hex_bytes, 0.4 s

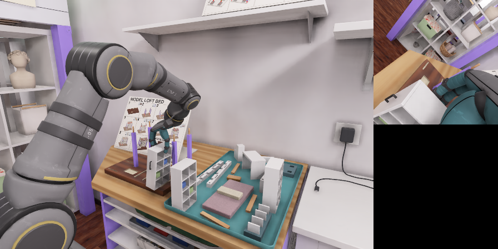R -95 276 723, -1 100 6, -80 -4 60, 30, tips 13 16 104, 20 59 106, 5 58 105. Base. Camera 438, 0 26 97, 100 2 0

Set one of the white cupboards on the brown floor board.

8098C48259818017EEAA4800800800800800800800800800800800800
